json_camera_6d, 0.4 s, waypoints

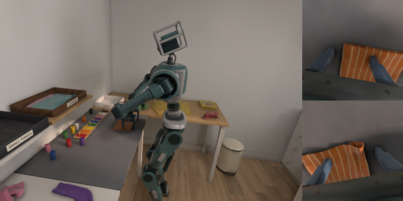R -177 163 1584, -8 94 34, 99 12 -10, 95. L -186 230 1405, -7 93 35, -99 -11 10, 79. Base. Camera 732, 6 -93 -35
{"right": {"position": [-0.177, 0.163, 1.584], "rotation": [0.132, -0.332, 0.934, 0.988, 0.121, -0.096], "gripper": 0.095}, "left": {"position": [-0.186, 0.230, 1.405], "rotation": [-0.132, 0.344, -0.930, -0.989, -0.110, 0.100], "gripper": 0.079}, "base": [0.000, 0.000, 0.000]}

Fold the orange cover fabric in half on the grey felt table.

{"right": {"position": [-0.179, 0.163, 1.584], "rotation": [0.131, -0.331, 0.935, 0.988, 0.118, -0.097], "gripper": 0.095}, "left": {"position": [-0.186, 0.232, 1.404], "rotation": [-0.131, 0.348, -0.928, -0.990, -0.100, 0.102], "gripper": 0.079}, "base": [0.000, 0.000, 0.000]}
